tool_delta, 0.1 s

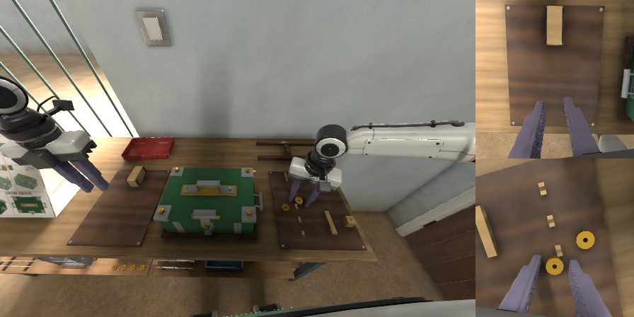R 213 491 280, 0 100 -1, -91 0 41, 42. L -391 365 250, 0 100 -1, 99 0 15, 28. Base. Head -6 46. Camera 1317, 0 72 70, 100 0 0

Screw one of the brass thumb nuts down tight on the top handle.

R500500503500500500460 L500500500 B500500500
